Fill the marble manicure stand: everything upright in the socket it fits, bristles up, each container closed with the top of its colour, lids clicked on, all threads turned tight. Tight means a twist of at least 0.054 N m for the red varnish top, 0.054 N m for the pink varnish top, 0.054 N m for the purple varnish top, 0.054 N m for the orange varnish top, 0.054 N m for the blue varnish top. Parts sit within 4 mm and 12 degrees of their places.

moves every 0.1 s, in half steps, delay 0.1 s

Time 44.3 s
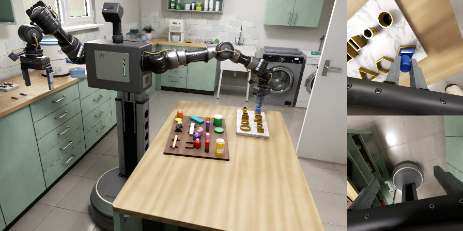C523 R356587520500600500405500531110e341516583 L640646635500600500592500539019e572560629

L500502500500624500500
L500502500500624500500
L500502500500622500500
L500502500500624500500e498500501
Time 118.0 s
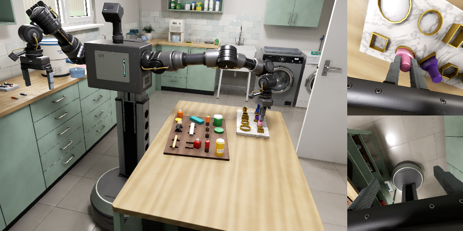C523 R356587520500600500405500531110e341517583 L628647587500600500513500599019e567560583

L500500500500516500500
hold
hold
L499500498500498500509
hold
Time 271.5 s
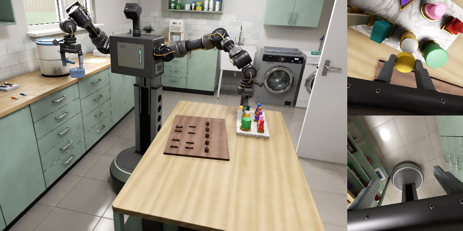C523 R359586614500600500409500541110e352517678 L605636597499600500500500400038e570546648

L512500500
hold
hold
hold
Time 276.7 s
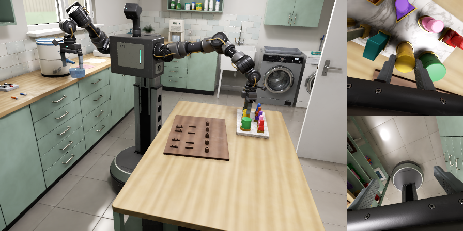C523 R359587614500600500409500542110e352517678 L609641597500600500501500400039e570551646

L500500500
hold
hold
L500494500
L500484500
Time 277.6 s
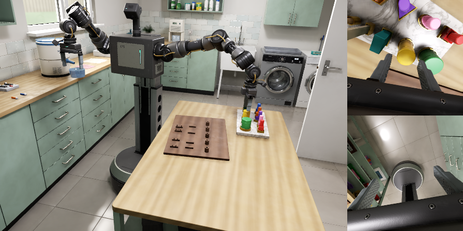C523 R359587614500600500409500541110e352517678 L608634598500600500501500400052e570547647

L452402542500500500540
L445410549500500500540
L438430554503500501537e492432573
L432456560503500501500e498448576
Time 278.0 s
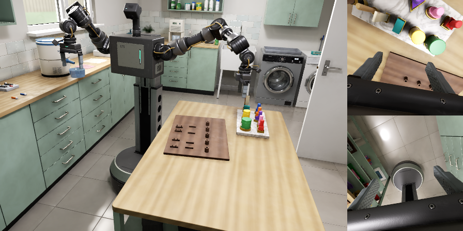C523 R359587614500600500409500542110e352517678 L598616606501600499501499400095e569532660

L436480553e503466569
L448494542
L469500526
L486502512
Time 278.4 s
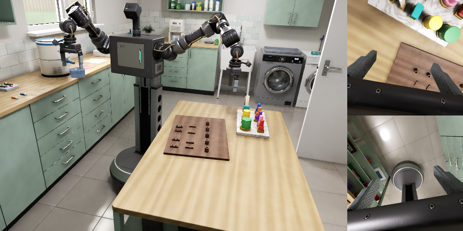C523 R359586614500600500409500542110e352517678 L587612615501600500500500400110e570525673

hold
hold
hold
hold
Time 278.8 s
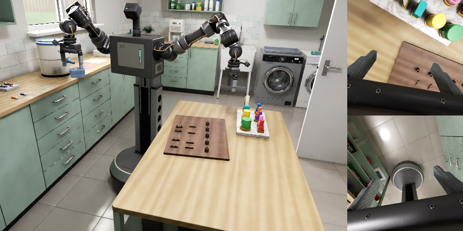C523 R359587614500600500409500541110e352517678 L586612616500600500501500400110e570525675

hold
hold
hold
hold
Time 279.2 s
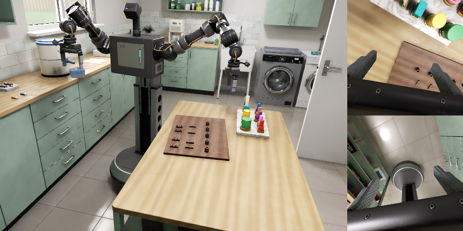C523 R359587614500600500409500541110e352517678 L586612616500600500501500400110e570525675

hold
hold
hold
hold
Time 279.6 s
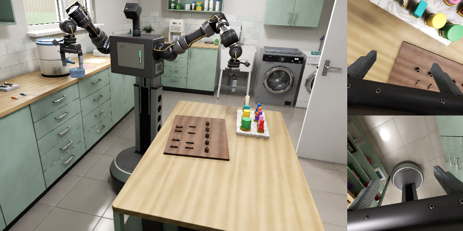C523 R359587614500600500409500542110e352517678 L586612616500600500501500400110e570525675

done
